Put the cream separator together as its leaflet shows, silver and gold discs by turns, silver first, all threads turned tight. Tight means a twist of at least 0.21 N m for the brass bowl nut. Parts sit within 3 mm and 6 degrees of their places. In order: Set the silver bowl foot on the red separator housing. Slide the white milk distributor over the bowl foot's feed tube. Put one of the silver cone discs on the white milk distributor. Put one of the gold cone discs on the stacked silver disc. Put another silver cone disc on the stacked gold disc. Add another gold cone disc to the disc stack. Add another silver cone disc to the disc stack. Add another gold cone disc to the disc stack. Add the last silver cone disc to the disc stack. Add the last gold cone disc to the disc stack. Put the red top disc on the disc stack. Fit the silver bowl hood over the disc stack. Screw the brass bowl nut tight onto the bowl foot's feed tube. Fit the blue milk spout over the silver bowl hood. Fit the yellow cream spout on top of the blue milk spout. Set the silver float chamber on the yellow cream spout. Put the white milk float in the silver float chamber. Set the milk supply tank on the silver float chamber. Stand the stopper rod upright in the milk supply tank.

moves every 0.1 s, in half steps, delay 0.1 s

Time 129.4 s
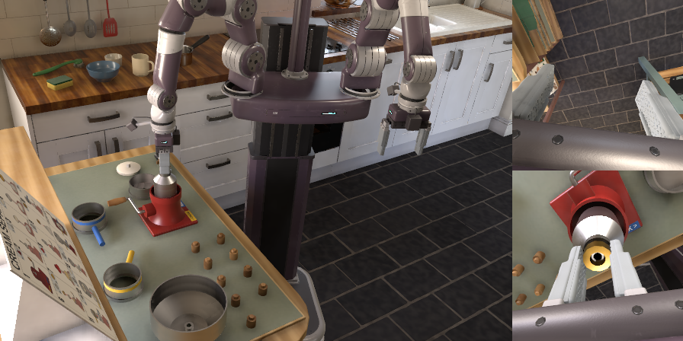C532 R445703573500600500481500598030e462580587 L605662545500600499599500513094e597558596

R500498502498600500500
R502498502500618500500
R502498502500620500500
R502498500498622500500
R502498500498622500500
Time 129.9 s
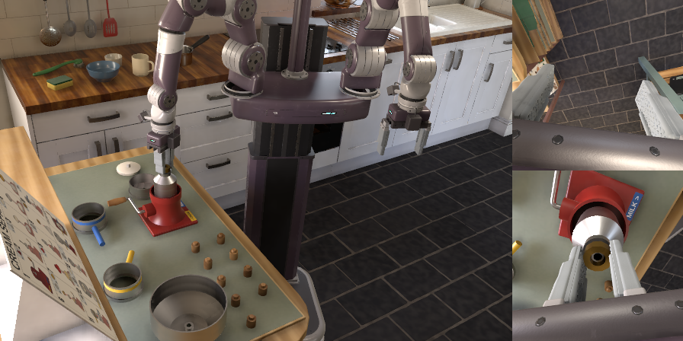C532 R445703573500600500558500582029e462580587 L605662545500600499599500513094e597558596

R502498500498620498500
R500498500498620498500
R500498500498620500500
R500498500498622500500
R500498500498622500500
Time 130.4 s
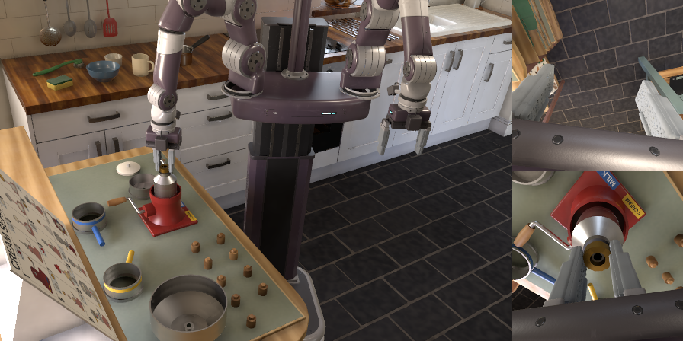C532 R445704573500600500599500483029e461580587 L605662545500600499599500513094e597558596

R500498500498622500500
R500498500498620500500
R498498500498620500500
R498498500498622500500
R498498500498620500500
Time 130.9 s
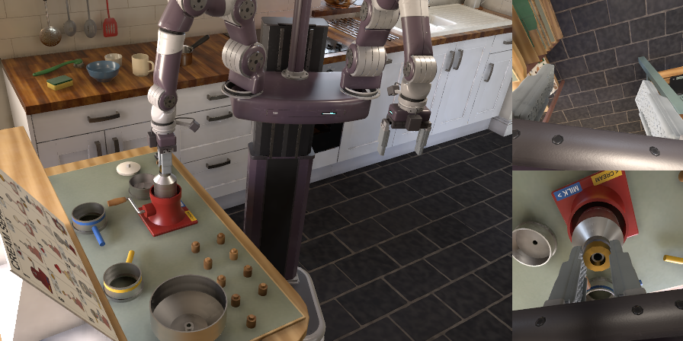C532 R445704573500600501527501404029e461580587 L605662545500600499599500513094e597558596

R498498500498620500500
R498498500498622502500
R498498502498622502500
R498498502498622502500
R498498502498620502500
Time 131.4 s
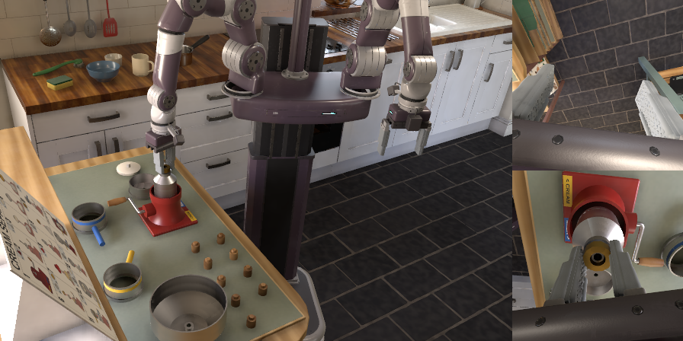C532 R445704573501600501425501434029e461580586 L605662545500600499599500513094e597558596

R498498502498620502500
R498498502498622502500
R500498502498614502500
R500498502498582502500
R500498502500546500513
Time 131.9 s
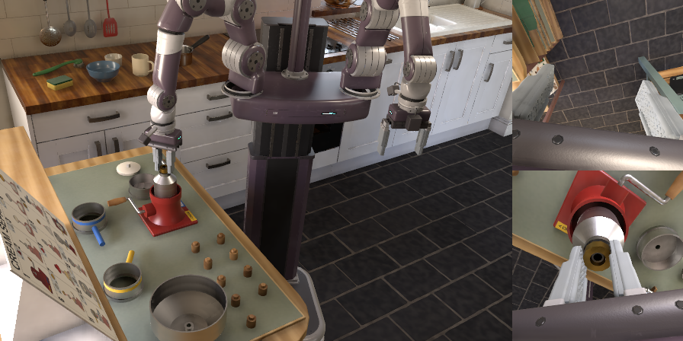C532 R445704572500600500407500537029e461580587 L605662545500600499599500513094e597558596

R500498502500520500500
hold
hold
hold
hold
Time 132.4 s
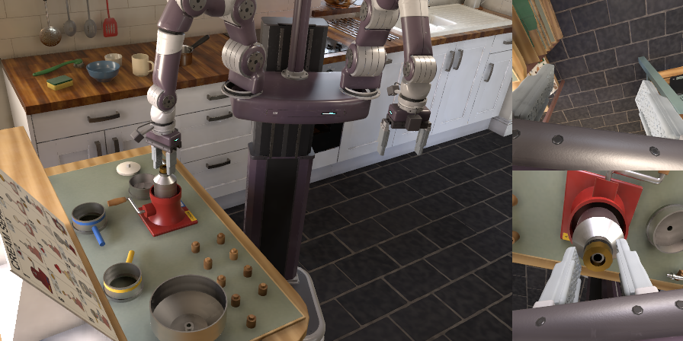C532 R445704572500600500417500556042e461580587 L605662545500600499599500513094e597558596

R501498504500450500500
R501498504500400502500
R502498502500382502500
R502498502500380500500
R500498502500380500500
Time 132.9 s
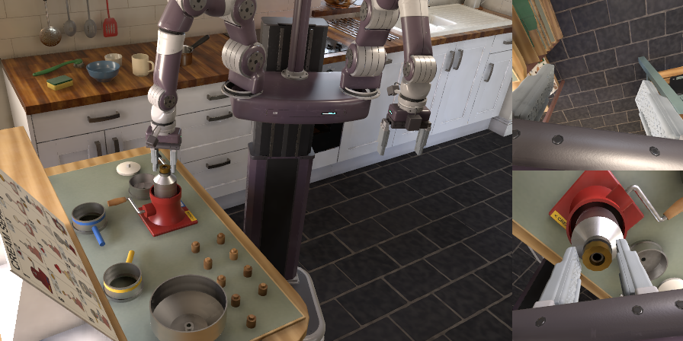C532 R445704572500600500400500491042e461580587 L605662545500600499599500513094e597558596

R501498504500378500500
R503498503500378500500
R502498502500380500500
R500498502500380502500
R500498502500380502500
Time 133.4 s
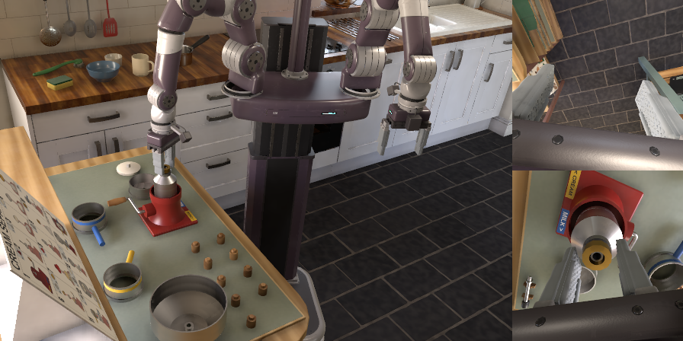C532 R445704573500600500465500406042e461580587 L605662545500600499599500513094e597558596

R502498502502378500500
R502498502502378500500
R500498502500380502500
R500500502500380502500
R501498504500380500500
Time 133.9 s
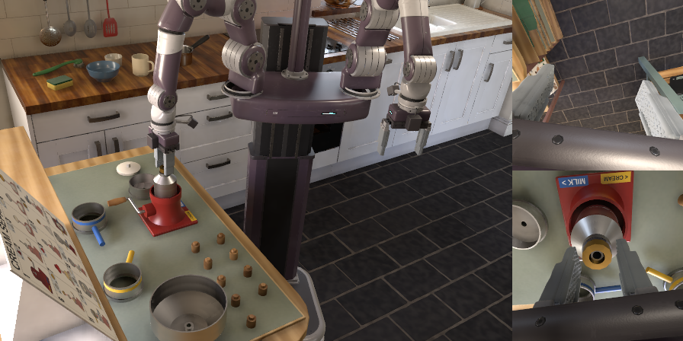C532 R445704572500600500570500428042e461580587 L605662545500600499599500513094e597558596

R501498504500378500500
R503498503500378500500
R502498502500378502500
R500498502500378502500
R500498502502380502500
